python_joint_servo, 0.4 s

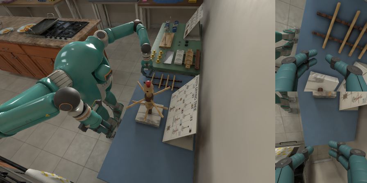R joints 133 109 -102 116 109 -92 33, 368 -400 380, 18 1 -98, 98 0 18, 34, tips 0 -26 146, 12 25 146, -12 25 147. L joints 75 71 -67 122 -94 82 82, 390 219 155, 2 -4 -100, 97 26 1, 18, tips 0 18 145, 12 -17 146, -12 -17 146. Torso joints 478. Base. Camera 624 -547 902, -27 58 -77, 95 30 -10
right.servo_j([2.316, 1.894, -1.785, 2.028, 1.897, -1.598, 0.572])
right.gripper.move(0.034)
right.move_thumb(0.000, -0.026, 0.146)
right.move_index(0.012, 0.025, 0.146)
right.move_middle(-0.012, 0.025, 0.147)
left.servo_j([1.301, 1.247, -1.162, 2.121, -1.639, 1.431, 1.425])
left.gripper.move(0.018)
left.move_thumb(0.000, 0.018, 0.145)
left.move_index(0.012, -0.017, 0.146)
left.move_middle(-0.012, -0.017, 0.146)
torso.move(0.478)
base.move(0.000, 0.000, 0.000)

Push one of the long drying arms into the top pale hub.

right.servo_j([2.319, 1.896, -1.783, 2.029, 1.897, -1.602, 0.573])
right.gripper.move(0.033)
right.move_index(0.012, 0.024, 0.146)
right.move_middle(-0.012, 0.024, 0.147)
left.servo_j([1.176, 1.347, -1.234, 1.973, -1.694, 1.283, 0.947])
left.move_thumb(0.000, 0.018, 0.146)
